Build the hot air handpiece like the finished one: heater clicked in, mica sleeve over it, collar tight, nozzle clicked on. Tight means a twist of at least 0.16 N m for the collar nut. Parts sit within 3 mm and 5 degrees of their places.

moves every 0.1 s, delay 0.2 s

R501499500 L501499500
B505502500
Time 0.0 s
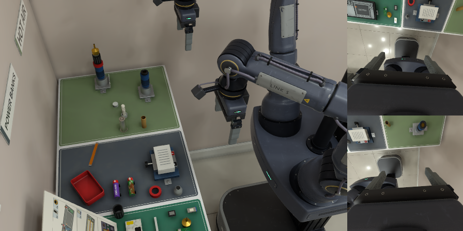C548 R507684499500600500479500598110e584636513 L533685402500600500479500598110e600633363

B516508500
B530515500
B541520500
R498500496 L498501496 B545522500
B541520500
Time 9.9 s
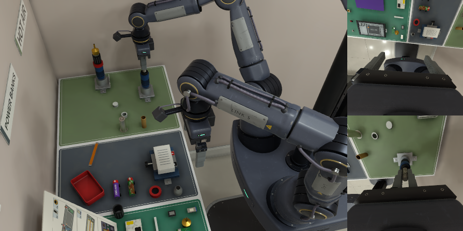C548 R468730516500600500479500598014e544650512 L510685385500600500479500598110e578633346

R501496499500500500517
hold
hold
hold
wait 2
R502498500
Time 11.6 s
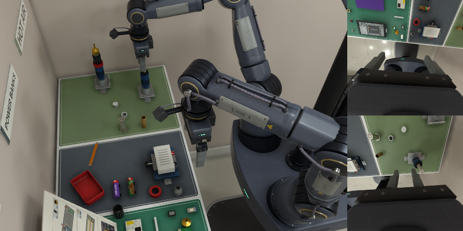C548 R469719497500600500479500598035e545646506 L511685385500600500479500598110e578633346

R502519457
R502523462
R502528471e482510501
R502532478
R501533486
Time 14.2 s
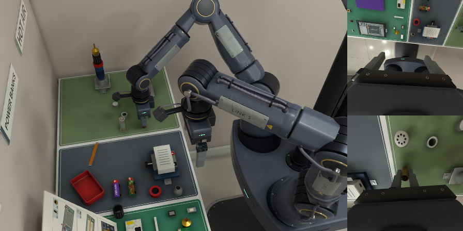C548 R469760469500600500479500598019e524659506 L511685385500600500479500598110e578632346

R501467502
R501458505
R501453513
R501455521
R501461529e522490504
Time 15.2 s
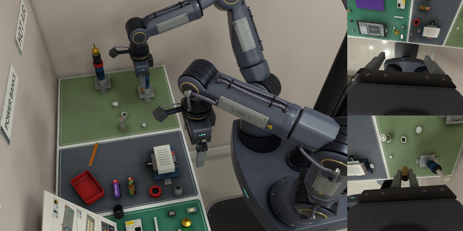C548 R469724489500600500479500598019e542647506 L511685385500600500479500598110e578633346

R501475544
R500477541
R501489530
R501501517
R501504507
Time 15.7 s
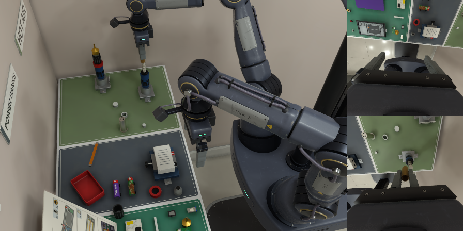C548 R469712512500600500479500598019e547646508 L511685385500600500479500598110e578633346

hold
R501499499
hold
R501500499
R501503499
R501505499
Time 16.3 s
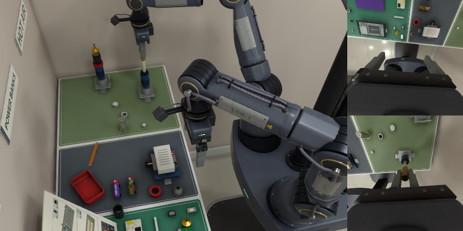C548 R469713516500600500479500598019e546647509 L511685385500600500479500598110e578633346

R501506499
R501507499
R501512499
R501516499
R501517500
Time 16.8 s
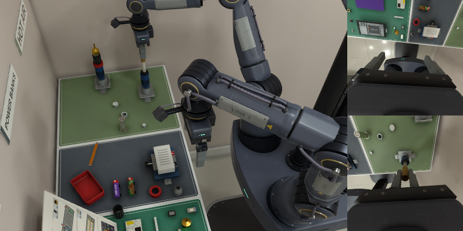C548 R468716516500600500479500598019e546647510 L511685385500600500479500598110e578633346

R501517500e498505506
R501517499e498505507
R501516499e498505505
R501512499
R501507499
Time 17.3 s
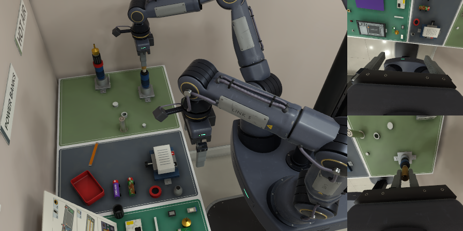C548 R468726516500600500479500598019e545650512 L511685385500600500479500598110e578632346

hold
hold
R501500500500500500516
hold
hold
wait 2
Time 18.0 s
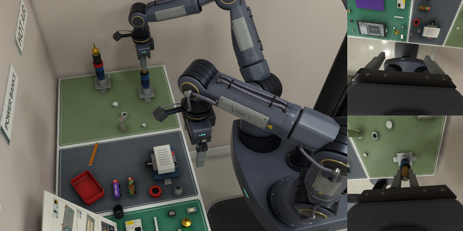C548 R468730516500600500479500598023e544651513 L511685385500600500479500598110e578633346

R502499499
R502497499
R501488499
R501477498
R500469495
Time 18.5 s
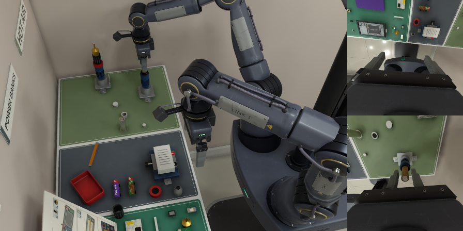C548 R469729516501600500479500598035e544651513 L511685385500600500479500598110e578633346

R497467489500500501503
R491484473
R486505459500500500504
R484518454
R485521454
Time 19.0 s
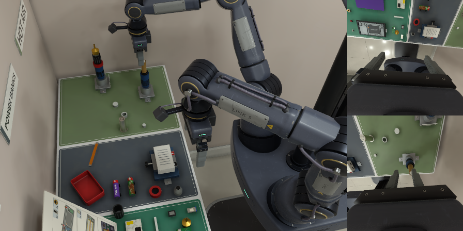C548 R465718507500600500479500598039e544648509 L511685385500600500479500598110e578633346

R485522454
R484523453500500500503e471516494
R485522454e470517492
R485522456
R486524457
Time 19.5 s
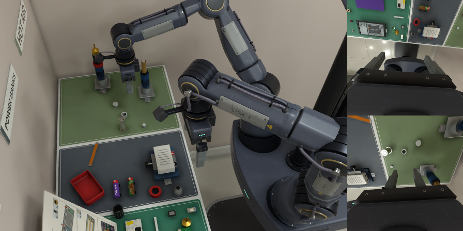C548 R455732480501600500479500598042e527656505 L511685385500600500479500598110e578633346

R488525464
R493526477
R498522492
R501513498
hold
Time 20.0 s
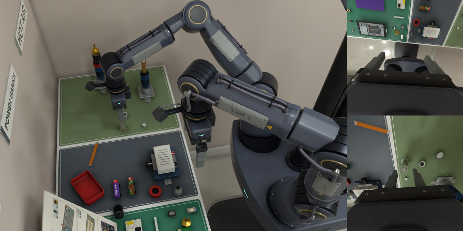C548 R449744465501600500479500598042e516662500 L511685385500600500479500598110e578633346

hold
hold
R501509500500500500497
R500520501
R501524501
R501521500e494511504
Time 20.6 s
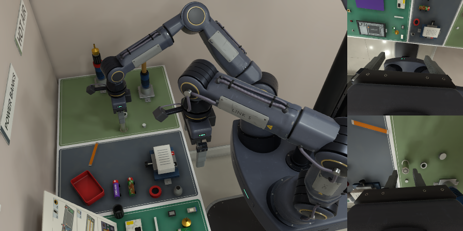C548 R449750465501600500479500598042e514665500 L511685385500600500479500598110e578633346

R501512500500500501497
hold
hold
R501499499500500500482
hold
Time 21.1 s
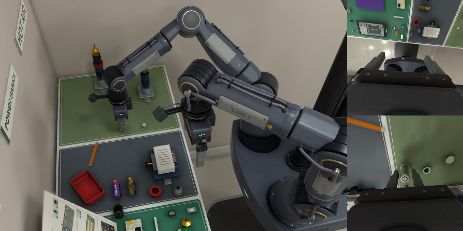C548 R449757465500600500479500598036e512668501 L511685385500600500479500598110e578633346

hold
hold
R501498500
R501489500
R502478501
R504466507
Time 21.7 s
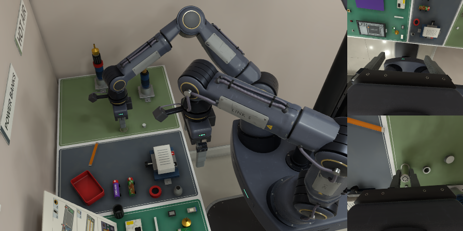C548 R449756465500600500479500598023e512668501 L511685385500600500479500598110e578633346

R507458516
R511459527
R515463536
R516466540
R516467541e528487512
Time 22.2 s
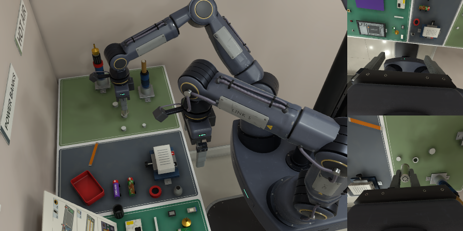C548 R453738474500600500479500598023e521659503 L511685385500600500479500598110e578633346

R516468540e526489510
R516467540
R516467540
R516467540
R516468540
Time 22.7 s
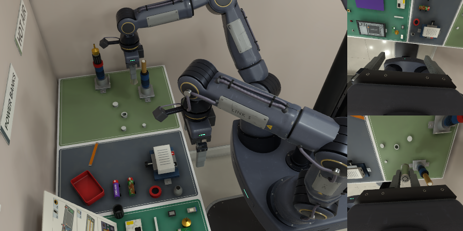C548 R461720496500600500479500598023e537651508 L511685385500600500479500598110e578633346

R516472538
R512489527
R507507514
R503509505
R501503501
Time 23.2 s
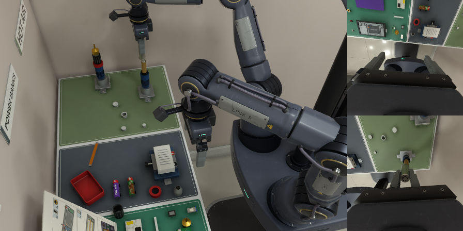C548 R468710515500600500479500598023e547647509 L511685385500600500479500598110e578633346

hold
hold
R501502499
R501505498
R502507498
R502507499
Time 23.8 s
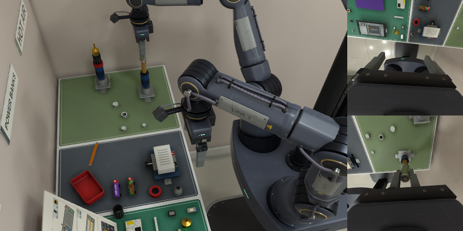C548 R468711516500600500479500598023e546647509 L511685385500600500479500598110e578633346

R501510499
R501515499
R501517499
R502517500
R502517500e498505507
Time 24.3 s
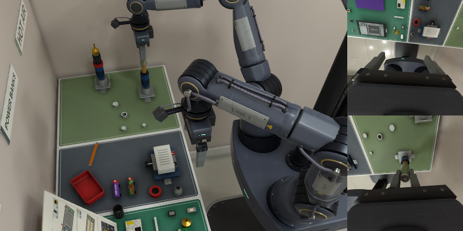C548 R468717516500600500479500598023e546648510 L511685385500600500479500598110e578633346

R501516499
R501512499
R501507499
hold
hold
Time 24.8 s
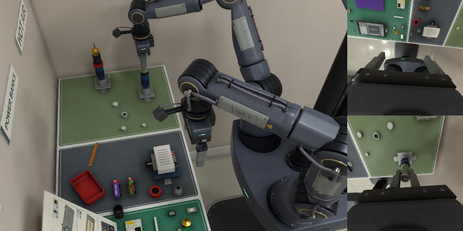C548 R468727516500600500479500598023e545650512 L511685385500600500479500598110e578632346

hold
R501500500500500500516 L503499496
R501499500 L505499492
R502490499 L507500487
R502478499 L510500482
R502468495500499500500 L513499477
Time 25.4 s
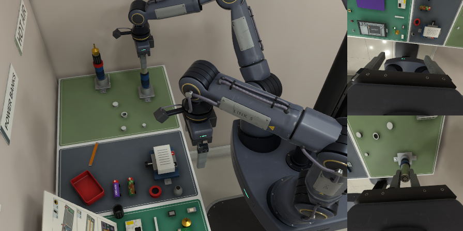C548 R468727516500600500479500598027e545650512 L511685383500600500479500598110e580632345

R502466489500496500500 L515499473
R504480473500490500500 L515500471
R506498458500484500504 L516500470
R507509450500481500500 L517499468
R507514451500481500506 L516499469
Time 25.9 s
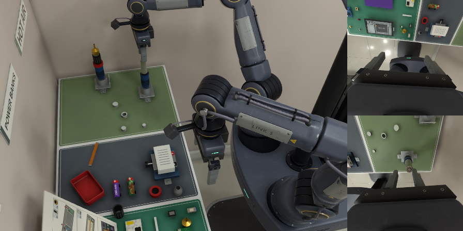C548 R469715507500600500469500595039e547645507 L518685369500600500479500598110e592633339

R507517450500481500500e494502499 L515500471
R507517450500481500500e490504500 L515500473
R507517450499481500500e487505499 L514499476
R507515451500482500504e484506497 L511499480
R507516451500482500500e480508496 L508500486
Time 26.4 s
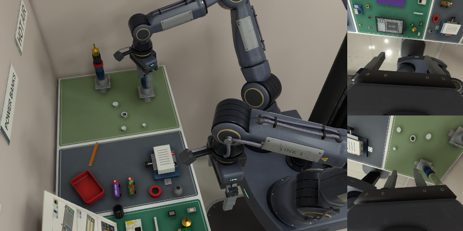C548 R472722483500600500439500580045e545646506 L526685355500600500479500598110e602634337

R507516450499481500500e477510495 L505500491
R507516452499481500500e475511493 L503499496
R507516452500481500504e472512490
R507516451500481500500e469513486
R507516451500481500500e469515483
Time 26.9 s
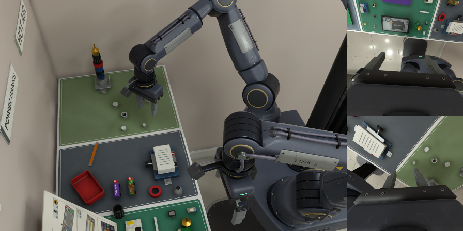C548 R475731456500600500415500553049e533650503 L529685348500600500479500598110e606634337

R507516451500482500500e469516479
R507516451499482500504e470516476
R507516451499481500500e470517472
R507516452500481501500e472519469
R507517451500481501500
